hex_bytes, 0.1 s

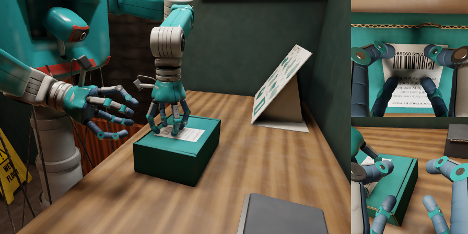R -98 183 477, 95 30 -5, -26 73 -63, 54, tips 0 -34 123, 34 0 123, 0 34 123, -34 0 123. L -14 250 584, 2 100 -1, -39 2 92, 49, tips 0 32 123, 31 0 123, 0 -31 123, -31 0 123. Base. Camera 340, 0 35 94, 100 -1 0

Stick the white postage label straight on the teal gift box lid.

80080080080080080091C8008008008008008008008008008008008008018017CB8008008009A4800800800800800800800800800800800800800800800
